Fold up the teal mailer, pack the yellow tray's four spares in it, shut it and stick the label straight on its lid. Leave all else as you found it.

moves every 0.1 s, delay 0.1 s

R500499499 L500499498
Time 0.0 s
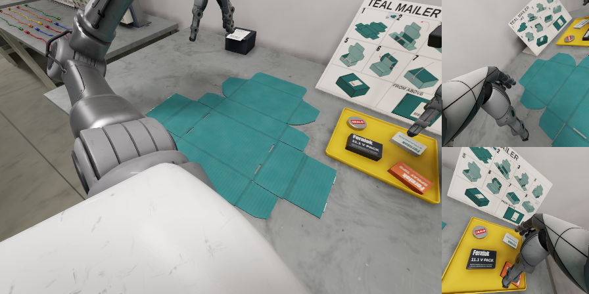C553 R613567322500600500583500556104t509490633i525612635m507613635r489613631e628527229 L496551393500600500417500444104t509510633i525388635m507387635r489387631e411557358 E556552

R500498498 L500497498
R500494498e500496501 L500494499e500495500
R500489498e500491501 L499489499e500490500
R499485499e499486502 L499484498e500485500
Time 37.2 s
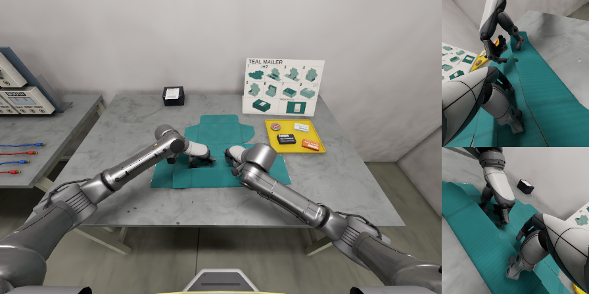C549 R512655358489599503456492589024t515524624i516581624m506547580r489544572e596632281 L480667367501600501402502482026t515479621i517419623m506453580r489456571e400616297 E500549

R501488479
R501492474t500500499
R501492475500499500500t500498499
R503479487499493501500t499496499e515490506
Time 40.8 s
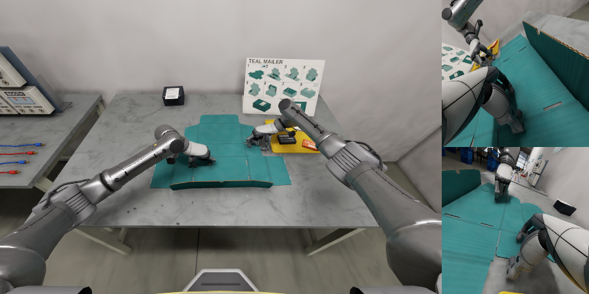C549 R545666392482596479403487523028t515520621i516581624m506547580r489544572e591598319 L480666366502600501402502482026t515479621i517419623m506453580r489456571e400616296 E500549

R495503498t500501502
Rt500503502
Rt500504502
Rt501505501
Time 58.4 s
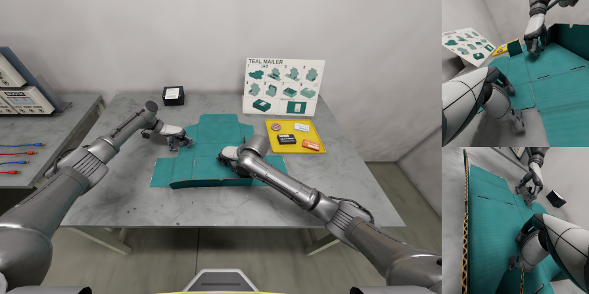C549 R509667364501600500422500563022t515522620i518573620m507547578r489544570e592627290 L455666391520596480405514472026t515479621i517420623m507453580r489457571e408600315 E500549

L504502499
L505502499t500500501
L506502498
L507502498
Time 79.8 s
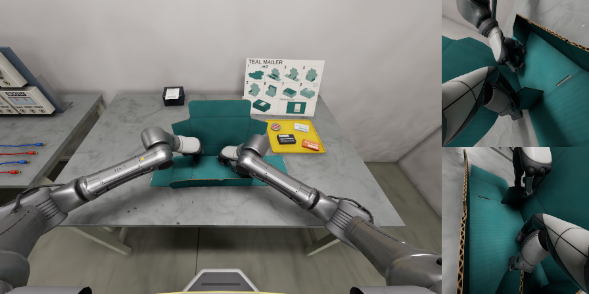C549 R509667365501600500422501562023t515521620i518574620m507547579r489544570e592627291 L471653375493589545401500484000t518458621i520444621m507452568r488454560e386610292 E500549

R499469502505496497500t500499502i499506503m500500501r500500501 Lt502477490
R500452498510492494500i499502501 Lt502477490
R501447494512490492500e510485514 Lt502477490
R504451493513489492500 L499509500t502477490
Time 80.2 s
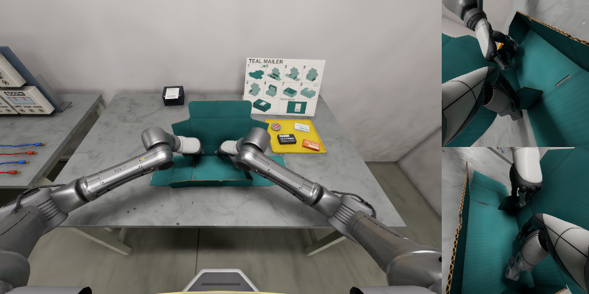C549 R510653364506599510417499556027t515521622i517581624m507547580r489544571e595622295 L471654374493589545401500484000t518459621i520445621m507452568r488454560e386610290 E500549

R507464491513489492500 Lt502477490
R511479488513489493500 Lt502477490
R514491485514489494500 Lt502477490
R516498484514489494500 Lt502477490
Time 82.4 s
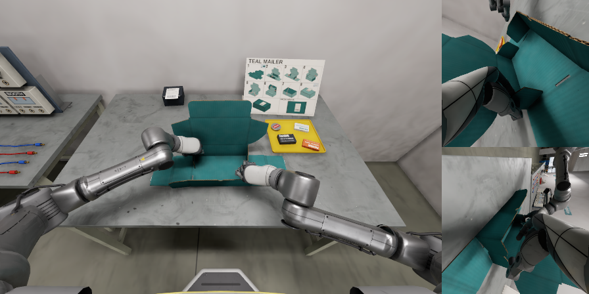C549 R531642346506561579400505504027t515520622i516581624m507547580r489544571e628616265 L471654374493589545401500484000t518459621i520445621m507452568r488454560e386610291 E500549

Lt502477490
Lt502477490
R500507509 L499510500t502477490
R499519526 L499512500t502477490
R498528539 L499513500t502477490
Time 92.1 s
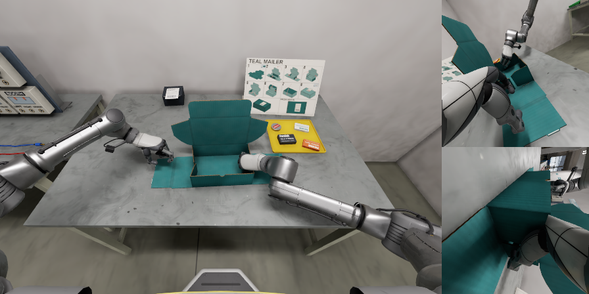C549 R531661372505563578400505503000t517536621i521550619m507549568r489547560e620617279 L437652359519596479402518495027t515479622i517420624m507453580r489457571e374590294 E500549

Rt502521492 L485536502e513511508
Rt502521492 L495520499
Rt502521492
Rt502521492 L501500500
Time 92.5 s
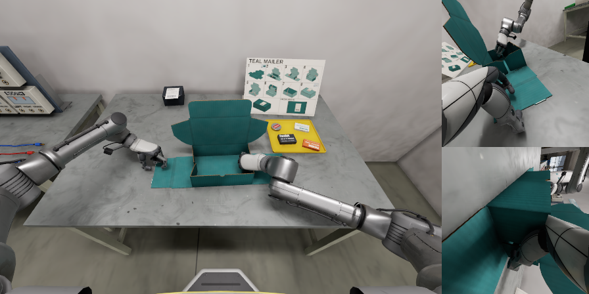C549 R532661372505563578400505503000t517536621i521550619m507549568r489547560e620617279 L431663360515596475401515496027t515479622i517420624m507453580r489457571e377592296 E500549

Rt502521492
R502512500t502521492 L501500498
Rt502521492 L503500495500499501500
Rt502521492 L503502495
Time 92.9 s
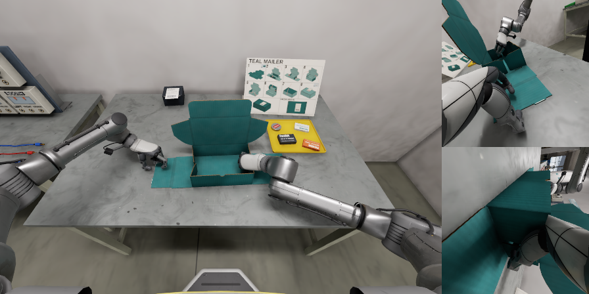C549 R531661373505563578400505503000t517536621i521550619m507549568r489547560e619617279 L431663359515596475401514496027t515479622i517420624m507453580r489457571e376592295 E500549

R502513500t502521492 L503505497
Rt502521492 L502507500
Rt502521492 L502508501
Rt502521492 L503507501
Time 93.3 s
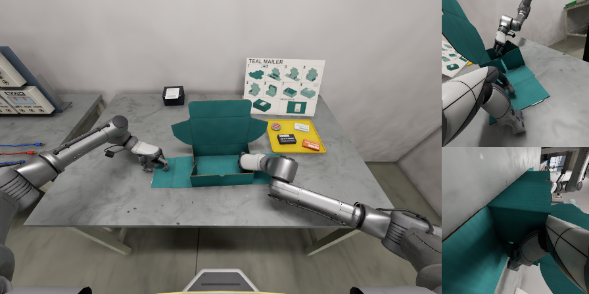C549 R531661373505563578400505503000t517535621i521550619m507549568r489547560e619617279 L432665359514596475401513495027t515479622i517420624m507453580r489457571e377594295 E500549

Rt502521492 L504503500
Rt502521492 L505502500t500500501
Rt502521492 L506502500
Rt502521492 L507501500
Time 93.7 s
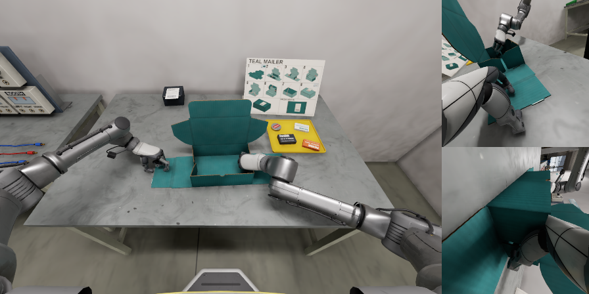C549 R531661373505563578400505503000t517535621i521550619m507549568r489547560e619617280 L433666359514596475401513495026t515479621i517420624m507453580r489457571e378594296 E500549

Rt502521492 L507502500
Rt502521492 L507502501t500499502
Rt502521492 L508502501
Rt502521492 L508503501
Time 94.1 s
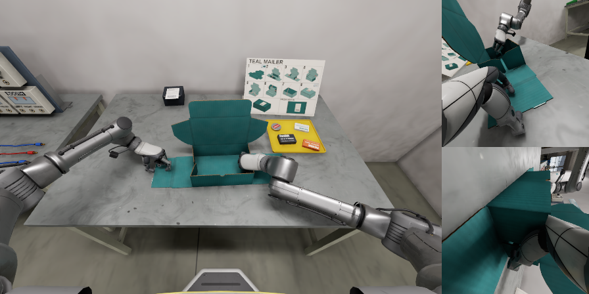C549 R532661373505563578400505503000t517535621i521550619m507549568r489547560e620617280 L435666359514596475401513495030t514483622i517420624m507453580r489457571e378594296 E500549

Rt502521492 Lt501494501
Rt502521492 Lt501492501
Rt502521492 Lt502490501
Rt502521492 L505502501t502489501
Rt502521492 L505499501t502488500
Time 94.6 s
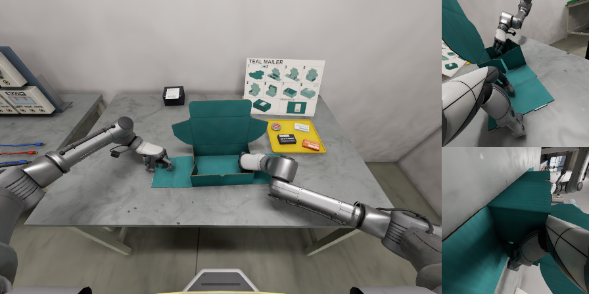C549 R532661373505563578400505503000t517535621i521550619m507549568r489547560e620617280 L436666360513596475401512494032t514485623i517420624m507453580r489457571e378594297 E500549

Rt502522492 L506496500t502487500
Rt502522492 L506493500t502486499
Rt502522492 L506490500500500498500t503484498
Rt502522492 L507489501500500498500t503483497
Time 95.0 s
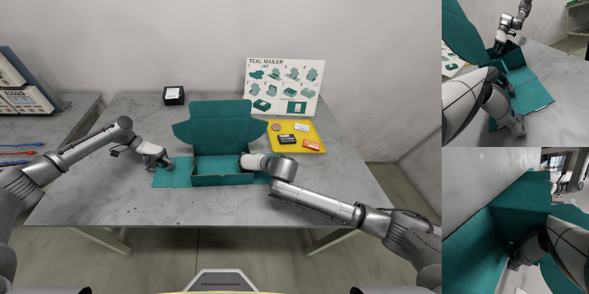C549 R532661373505563578400505503000t517535621i521550619m507549568r489547560e620617279 L436664359514596475401513494033t514486624i517420624m507453580r489457571e378593296 E500549

Rt502522492 L507491500t503482496
Rt502522492 L507495500500501498500t504481496
Rt502522492 Lt504480495
Rt502522492 Lt504480495
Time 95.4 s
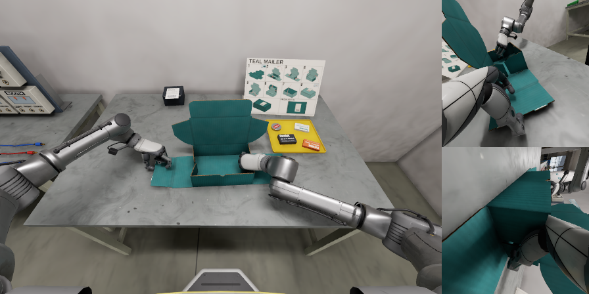C549 R532661373505563578400505503000t517535621i521550619m507549568r489547560e620617279 L436661359515596475401514494032t514484624i517420624m507453580r489457571e377593296 E500549

Rt502522492 Lt504479495
R501512499t502522492 L508494500500500497500t504479495
Rt502522492 L511486501500500494500t504479495
R501511499t502522492 L513479501500501492500t504478495
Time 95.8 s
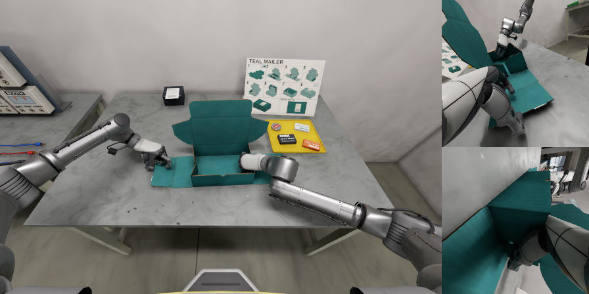C549 R532661373505563578400505503000t517535621i521550619m507549568r489547560e620617279 L436659359517595475401516494030t514483622i517420624m507453580r489457571e376592295 E500549

Rt502522492 L515478500500501492500t504478495
Rt502522492 L515479500500501493500
Rt502522492 L514480500500501494500e499495502
Rt502522492 L513479500500500494500t501494499
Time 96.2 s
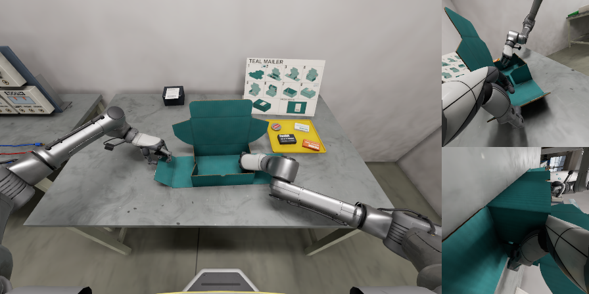C549 R532661373505563578400505503000t517535621i521550619m507549568r489547560e620617279 L441650359525594476403525495014t517466618i517420624m507453580r489457571e375591295 E500549

Rt502522492 L512478500500500495500t500500501
Rt502522492 L513480500500500495500t499504503
Rt502522492 L514481500500500496500t499507503
Rt502522492 L516481500500500497500t499508502
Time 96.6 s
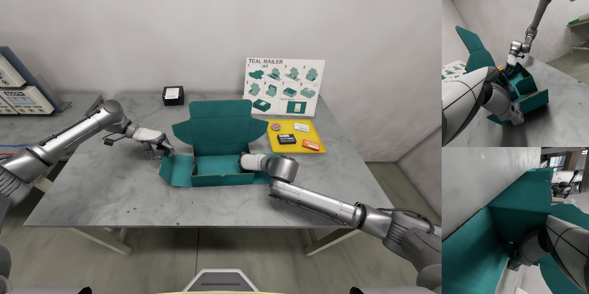C549 R532661373505563578400505503000t517535621i521550619m507549568r489547560e620617279 L446641359532592476405532495014t517467620i517420624m507453580r489457571e374589295 E500549

Rt502522492 L517482501t499507501
Rt502522492 L518484501t499506501
Rt502522492 L519485501t499505501
Rt502522492 L520486501
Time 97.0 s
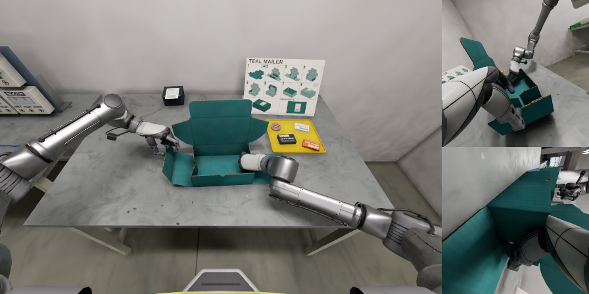C549 R532661373505563578400505503000t517535621i521550619m507549568r489547560e620617279 L453634360533591476406533495025t515478622i517420624m507453580r489457571e375588297 E500549

Rt502522492 L521488501t500502500
Rt502522492 L522490501e507497510
Rt502522492 L523491501t500499500e508498510
Rt502522492 L523493501e509499510
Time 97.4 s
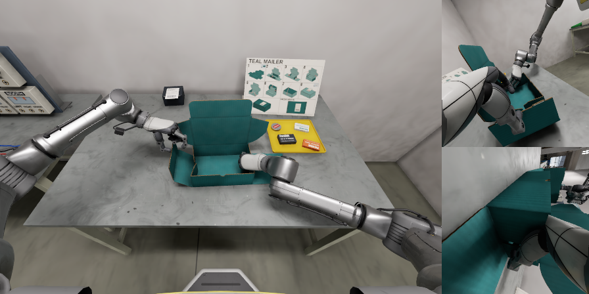C549 R532661373505563578400505503000t517535621i521550619m507549568r489547560e620617279 L462629360533591476406533495029t514481622i517420624m507453580r489457571e378586301 E500549

Rt502522492 L524495501
Rt502522492 L525496501t500498500
Rt502522492 L525498501t501497500
Rt502522492 L525500501
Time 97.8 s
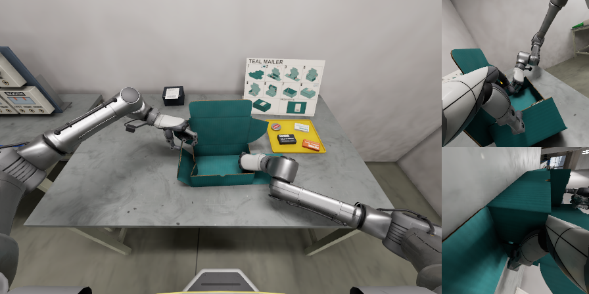C549 R532661373505563578400505503000t517535621i521550619m507549568r489547560e620617279 L472627361533591476406533495028t515481622i517420624m507453580r489457571e382587305 E500549

Rt502522492 L527502499
Rt502522492 L528505499
Rt502522492 L527509499
Rt502522492 L525513500e515508508
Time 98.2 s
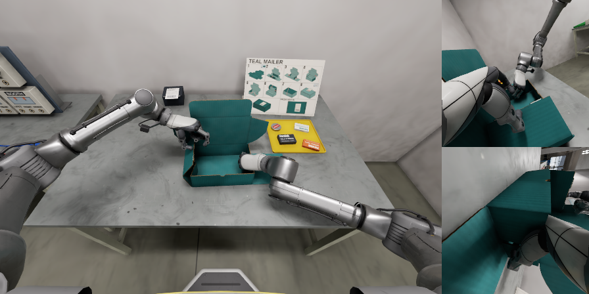C549 R532661373505563578400505503000t517535621i521550619m507549568r489547560e619617279 L483628360533591476406533495026t515479622i517420624m507453580r489457571e388590308 E500549

Rt502522492 L522517501e515509507
Rt502522492 L519521501e516511505
Rt502522492 L517524501e515512503
Rt502522492 L502512500500500499500
